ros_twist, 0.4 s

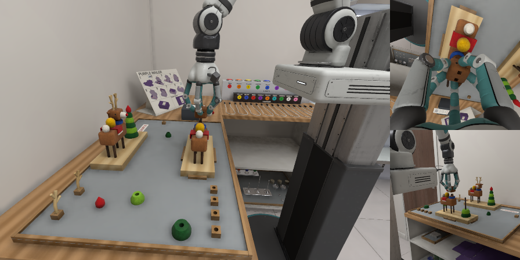R 446 83 1079, 1 -4 -100, 80 -60 3, 38, tips 0 -26 145, 25 -10 147, 18 25 146, -15 19 147, -23 -8 146. Base. Camera 444 677 1249, 4 -92 -39, -100 -6 3

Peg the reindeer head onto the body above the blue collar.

twist: {linear: {x: 0.001, y: 0.000, z: -0.032}, angular: {x: -0.03, y: 0.00, z: 0.00}}
gripper: {position: 0.023}
thumb: {thumb_x: 0.000, thumb_y: 0.000, thumb_z: 0.000}
index: {index_x: 0.000, index_y: 0.000, index_z: 0.000}
middle: {middle_x: 0.000, middle_y: 0.000, middle_z: 0.000}
ring: {ring_x: 0.000, ring_y: 0.000, ring_z: 0.000}
little: {little_x: 0.000, little_y: 0.000, little_z: 0.000}
cmd_vel: {linear: {x: 0.000, y: 0.000}, angular: {z: 0.000}}
